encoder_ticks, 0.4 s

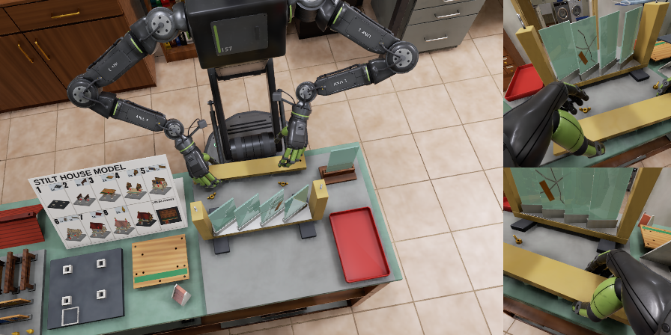R joints 44 65 -98 122 -15 -34 122, 352 -155 801, 5 51 -86, 100 0 5, 51, tips 16 13 124, 20 79 125, 3 79 125, -13 77 121, -27 78 109. L joints 69 51 -116 135 -4 -58 127, 348 71 875, 6 -50 -87, -100 -1 -7, 81, tips 15 1 124, 22 -96 126, 4 -94 126, -12 -80 120, -27 -86 110. Torso joints 458. Base. Camera 982 -51 2107, -43 1 -90, 16 99 -6
2552,2792,930,3441,1879,1660,3438,51,16,13,124,20,79,125,3,79,125,-13,77,121,-27,78,109,2837,2632,724,3588,2003,1390,3498,81,15,1,124,22,-96,126,4,-94,126,-12,-80,120,-27,-86,110,458,0,0,2048

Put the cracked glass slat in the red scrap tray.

2551,2792,931,3443,1879,1652,3439,37,19,64,105,20,51,118,5,63,121,-12,71,120,-26,76,109,2837,2632,724,3588,2003,1390,3498,96,15,12,123,23,-106,124,6,-106,125,-10,-40,71,-22,-39,61,458,0,0,2048
